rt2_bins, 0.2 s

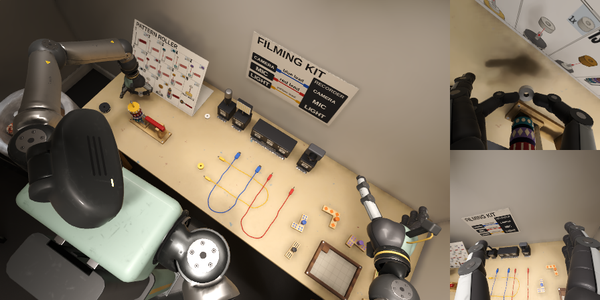R 400 -535 600, 92 9 -39, 2 -98 -20, 126, tips 0 -75 145, 23 74 147, 0 74 147, -23 74 147. L 549 453 64, 0 0 -100, 47 -88 0, 19, tips 0 21 129, 23 -86 140, 0 -16 131, -23 -88 140. Base. Camera 64 -264 1217, 36 17 -92, 52 -86 4

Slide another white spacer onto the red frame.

0 128 128 128 128 128 128 0 128 128 128 128 128 128 128 128 128 128 128 128 115 120 168 128 128 139 245 128 128 128 128 130 129 128 128 128 128 131 130 128 128 128
